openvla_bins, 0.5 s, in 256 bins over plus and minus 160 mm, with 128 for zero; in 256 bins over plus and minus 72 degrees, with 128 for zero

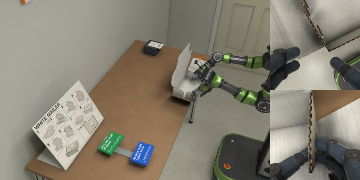R 423 -92 2095, -49 44 75, 54 -52 66, 0, tips 0 -8 144, 12 6 147, -12 4 144. L 407 39 1833, -31 58 75, 86 -17 49, 46, tips 0 32 145, 12 -31 147, -12 -31 147. Base. Camera 2063, 0 -77 -63

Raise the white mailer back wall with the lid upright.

128 128 128 128 128 128 0 128 128 128 128 128 128 128 129 129 59 123 76 157 114 93 92 128 128 128 128 128 128 128 128 128 128 128 128
